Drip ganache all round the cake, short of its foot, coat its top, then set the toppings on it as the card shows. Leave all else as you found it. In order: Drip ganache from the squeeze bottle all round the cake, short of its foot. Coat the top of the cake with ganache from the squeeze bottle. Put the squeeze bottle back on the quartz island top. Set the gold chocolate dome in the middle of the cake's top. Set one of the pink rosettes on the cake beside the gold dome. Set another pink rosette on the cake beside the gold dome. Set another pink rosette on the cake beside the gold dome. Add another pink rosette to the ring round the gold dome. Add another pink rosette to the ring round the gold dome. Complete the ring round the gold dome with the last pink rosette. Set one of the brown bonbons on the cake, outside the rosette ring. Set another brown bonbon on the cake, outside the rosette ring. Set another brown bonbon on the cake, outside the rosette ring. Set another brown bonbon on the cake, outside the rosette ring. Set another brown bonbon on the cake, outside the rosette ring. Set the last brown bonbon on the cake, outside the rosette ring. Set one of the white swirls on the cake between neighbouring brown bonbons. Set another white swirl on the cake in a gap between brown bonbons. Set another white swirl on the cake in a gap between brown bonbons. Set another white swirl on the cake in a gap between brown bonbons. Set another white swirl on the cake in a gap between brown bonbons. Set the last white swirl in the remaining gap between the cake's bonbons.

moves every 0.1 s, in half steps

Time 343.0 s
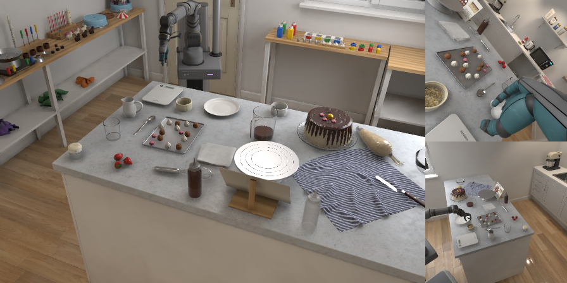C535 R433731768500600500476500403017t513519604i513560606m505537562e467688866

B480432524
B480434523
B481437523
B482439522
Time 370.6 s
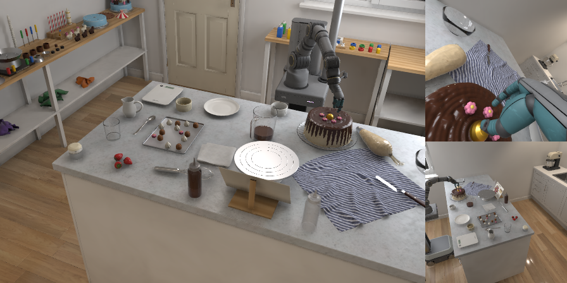C535 R647748680500600500517500401017t513519605i513560606m506536559e635690783

R365450541500526500500
R359460543500530500500m500500502
R357466544500534500500
R357472544500536500500
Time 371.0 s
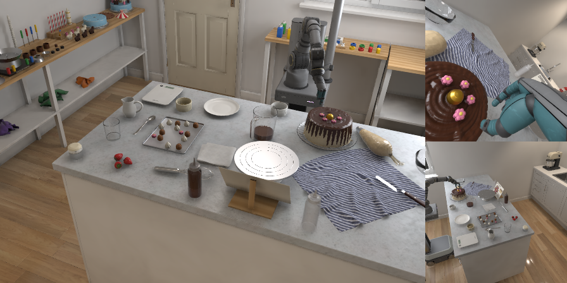C535 R626741687500600499502499400017t513519605i513560606m506536562e630686791

R356474545502538499500
R355476543503540501500
R355478543503540501500
R355480543501540502500
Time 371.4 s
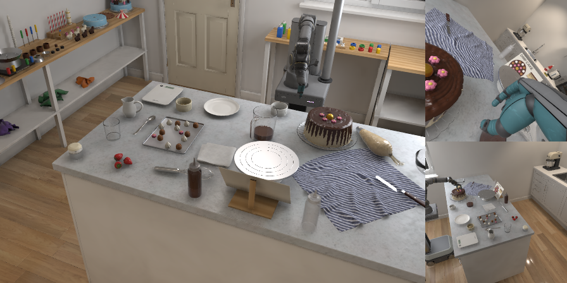C535 R604737693500600500481500402017t513519605i513560606m506536562e627684795

R354480545500542500500
R354482545500540500500
R353484544500538500500
R355486543500536500500
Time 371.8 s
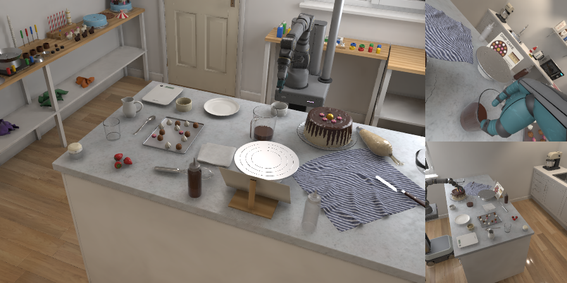C535 R581734700501600500460500408017t513519605i513560606m506536562e624684796

R357486542500534500500
R361488542501530502500
R369490541501526502500e474516470
R392492533501518502500
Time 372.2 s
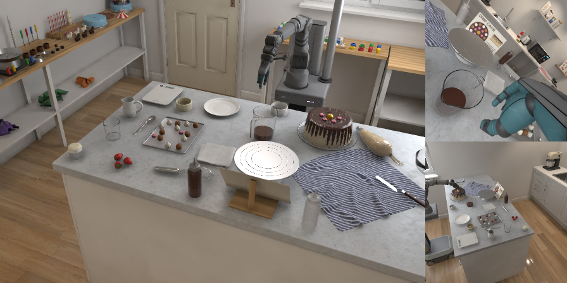C535 R560732707500600500445500416017t513519605i513560606m506536562e619686792

R417492524498512501500
R448496516500508500500
R473498508
hold
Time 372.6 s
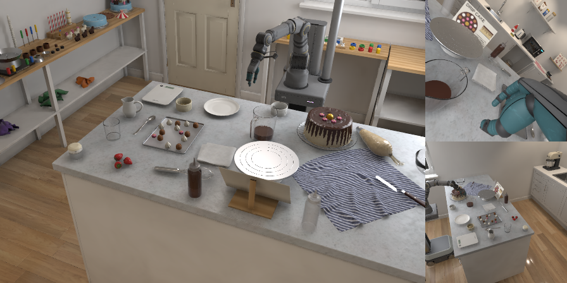C535 R549731710500600500441500420017t513519605i513560606m506536562e616687789

hold
hold
hold
hold
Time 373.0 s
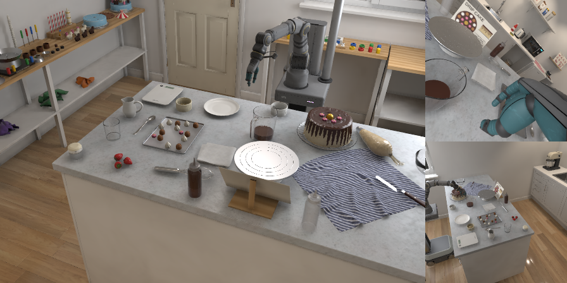C535 R549731710500600500440500420017t513519605i513560606m506536562e616688789

hold
R500500500
hold
hold
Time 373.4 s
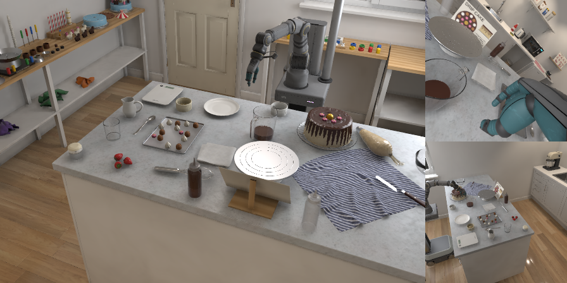C535 R549731710500600500440500420017t513519605i513560606m506536562e616688789

B500499500
B499496501
B497492503
B496488504
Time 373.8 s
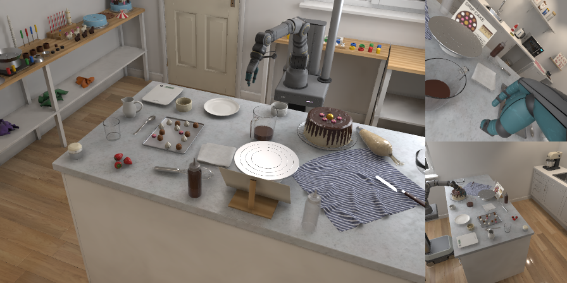C535 R548731710500600500441500420017t513519605i513560606m506536562e615688790

B495483506
B494479507
R498500501 B492475508
B491471510
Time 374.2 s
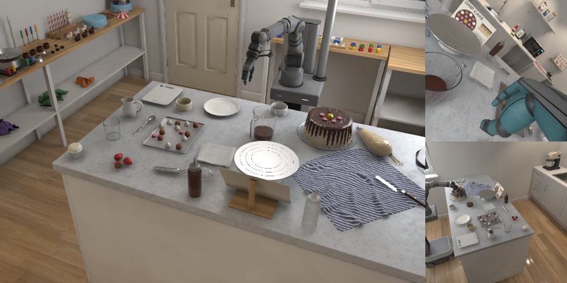C535 R544731714500600500442500418017t513519605i513560606m506536562e609687795

B490467512
B489463513
B488459513
B487456514
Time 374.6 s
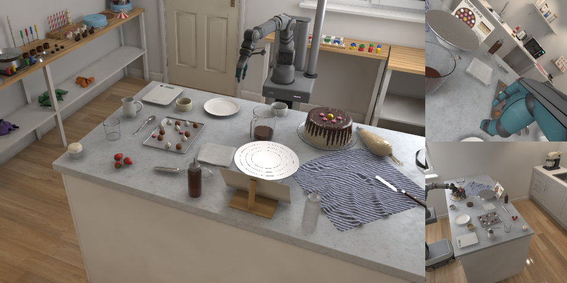C535 R535731721500600500445500416017t513519605i513560606m506536562e597687804

B486453516
B485449518
B484446518
B483443519
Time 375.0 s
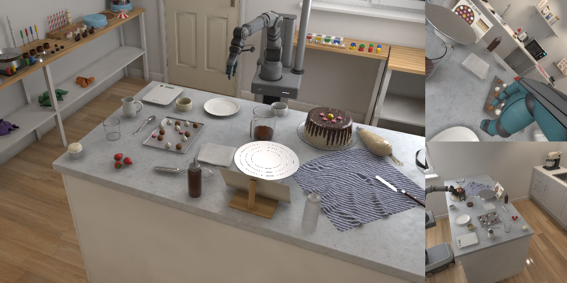C535 R523731729500600500450500414017t513519605i513560606m506536562e581687815

B482440520
B482438521
B481436522
B481433522
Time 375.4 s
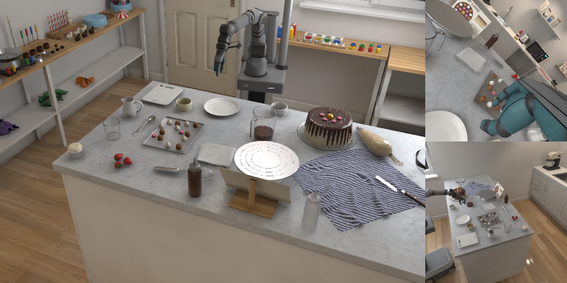C535 R507731739500600500455500411017t513519605i513560606m506536562e560687828

B480431523
B480430524
B479429524
B479428524
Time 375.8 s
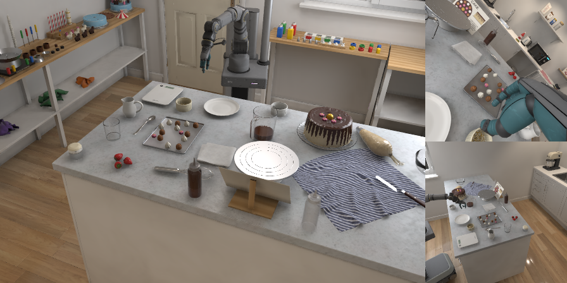C535 R489731748500600500461500408017t513519605i513560606m506536562e535687841

B479427525
B479426525
B479425525
B478425525
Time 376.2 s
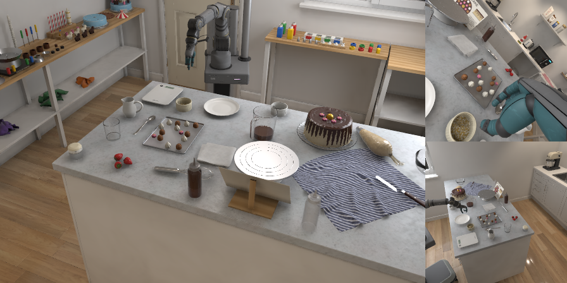C535 R469731757500600500468500405017t513519605i513560606m506536562e508687853

B478426525
B479426525
B479427525
B479428524
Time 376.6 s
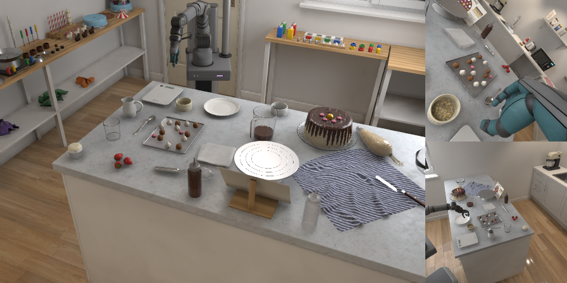C535 R448731764500600500475500403017t513519605i513560606m506536562e480687863

B479429524
B480430523
B480432523
B481434522
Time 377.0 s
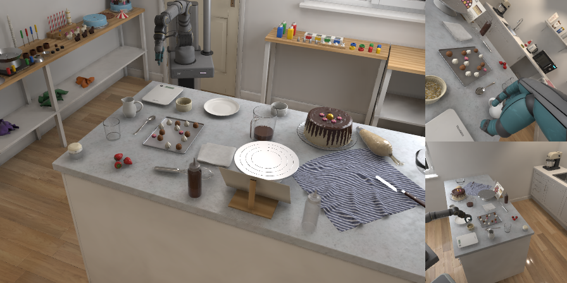C535 R428731770500600500482500402017t513519605i513560606m506536562e453687870

B482436522
B482438521
B482440520
B483443519
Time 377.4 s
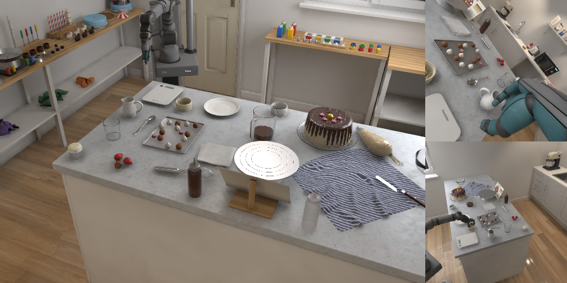C535 R410731773500600500488500401017t513519605i513560606m506536562e428687875

B484447518
B485450517
B486453516
B487456515
